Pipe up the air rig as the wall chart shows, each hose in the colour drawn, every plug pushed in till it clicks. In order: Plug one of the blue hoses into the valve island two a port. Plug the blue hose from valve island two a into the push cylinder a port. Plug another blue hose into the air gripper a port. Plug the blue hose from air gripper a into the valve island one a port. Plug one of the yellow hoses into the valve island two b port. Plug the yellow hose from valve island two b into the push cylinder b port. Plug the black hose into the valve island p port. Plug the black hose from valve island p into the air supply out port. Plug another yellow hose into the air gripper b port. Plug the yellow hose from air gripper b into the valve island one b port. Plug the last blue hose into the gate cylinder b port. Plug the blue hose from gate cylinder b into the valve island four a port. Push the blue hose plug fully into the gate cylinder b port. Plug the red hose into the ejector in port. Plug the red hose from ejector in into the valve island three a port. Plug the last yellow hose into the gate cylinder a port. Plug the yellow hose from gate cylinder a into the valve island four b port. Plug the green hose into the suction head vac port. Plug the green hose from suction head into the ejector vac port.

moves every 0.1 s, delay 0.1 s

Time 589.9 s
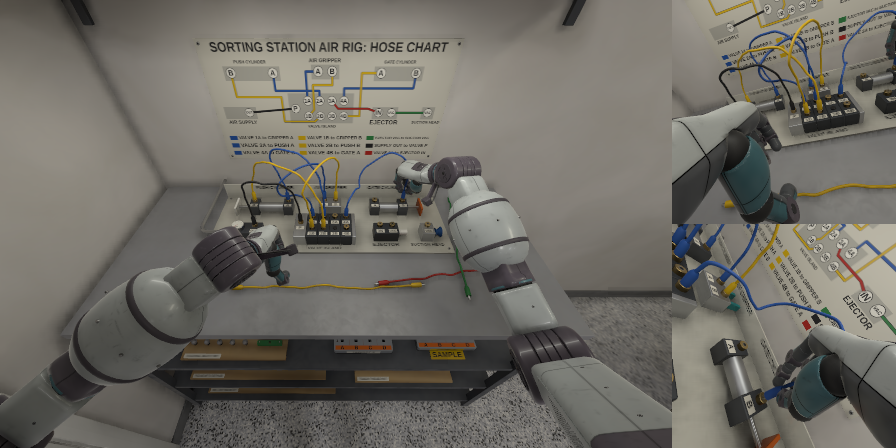C545 R561645433509591541437474573000t520551651i534572656m506557651e599635289 L467642350524596512526505404035t523480640i523404642m509446593e371632257 E500545

hold
hold
hold
hold
R501514500501500499500
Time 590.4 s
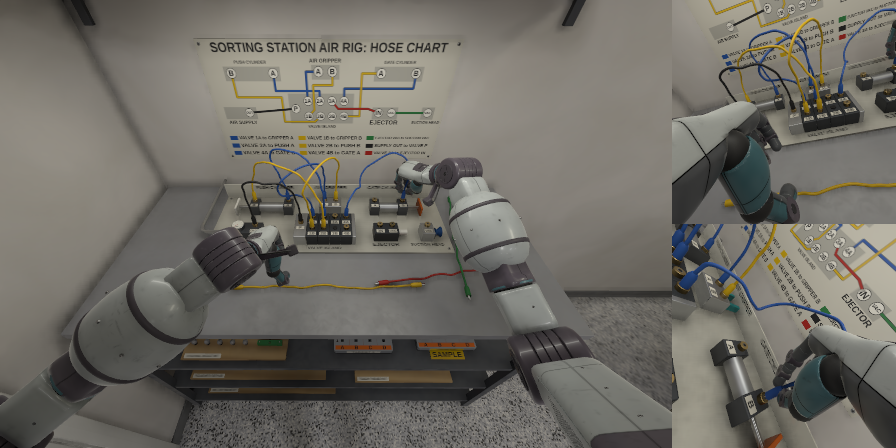C545 R561646433507591540437473573000t519552651i534573656m505557651e600635289 L467642350524597511526505404035t523480640i523404642m509446593e372632257 E500545

R501515499502500499500
R501515498503500499500
R501515499503500498500
R501514500503500499500
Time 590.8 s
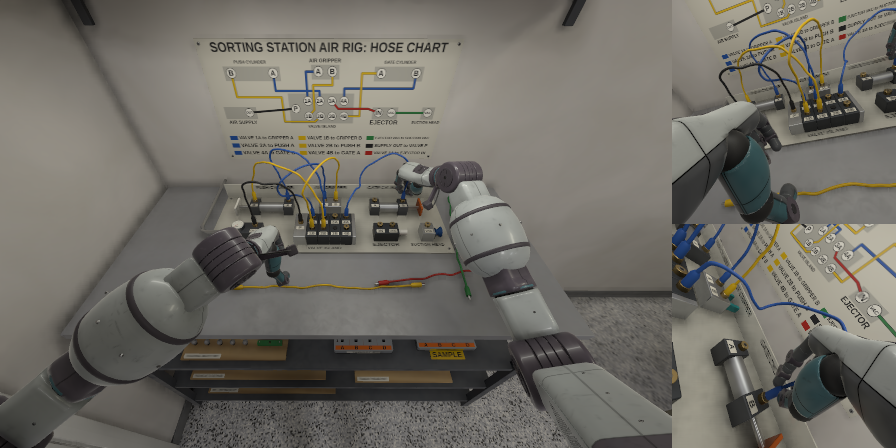C545 R561646432507590543437470572000t519551651i534573656m505557651e600637287 L467642350524597511526505404035t523480640i523404642m509446593e372632257 E500545

hold
R501512501500500499500
hold
hold
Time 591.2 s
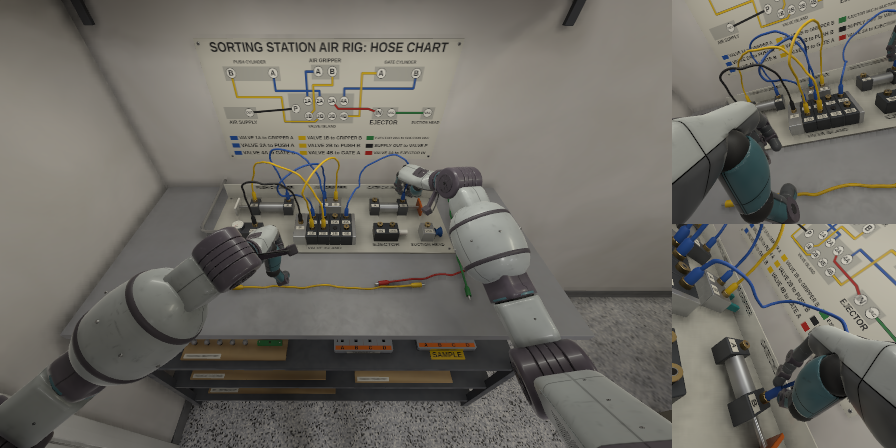C545 R561647432508588547437468571000t519552651i534573656m505557651e600638284 L467642350524596512526505404035t523480640i523404642m509446593e372632257 E500545

R501506501m502491495 Lt501498497i500502497
R501502501t505516494i497486495m503498498 Lt501495494i501505494
R501501502t503497500i499500498m502511502 Lt501492494i502508494
Rt501484502i500509499m502521503 Lt501490497i502509497
